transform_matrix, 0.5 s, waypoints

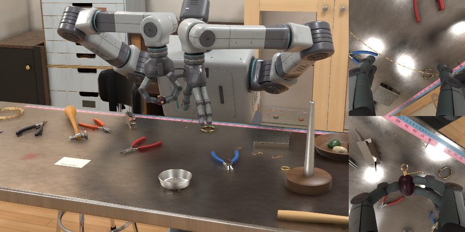R 510 -24 94, -2 3 -100, -47 88 4, 23, tips 0 -22 130, 12 18 131, -12 19 131. L 581 109 95, 0 0 -100, -76 -65 0, 126, tips 0 75 145, 12 -74 147, -12 -74 147. Camera 2113 618 617, -89 -33 -31, -34 94 -3
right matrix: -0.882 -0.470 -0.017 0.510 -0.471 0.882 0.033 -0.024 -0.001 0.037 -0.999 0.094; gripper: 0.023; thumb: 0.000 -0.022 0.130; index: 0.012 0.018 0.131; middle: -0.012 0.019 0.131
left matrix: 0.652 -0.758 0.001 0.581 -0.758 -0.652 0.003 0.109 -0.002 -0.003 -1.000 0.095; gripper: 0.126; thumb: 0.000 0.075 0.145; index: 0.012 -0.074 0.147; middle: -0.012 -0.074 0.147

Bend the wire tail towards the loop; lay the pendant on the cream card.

right matrix: -0.882 -0.471 -0.017 0.510 -0.471 0.882 0.033 -0.024 -0.001 0.037 -0.999 0.093; gripper: 0.008; thumb: 0.000 -0.010 0.124; index: 0.012 0.008 0.126; middle: -0.012 0.008 0.126
left matrix: 0.795 -0.607 0.000 0.546 -0.607 -0.795 0.003 0.124 -0.002 -0.002 -1.000 0.094
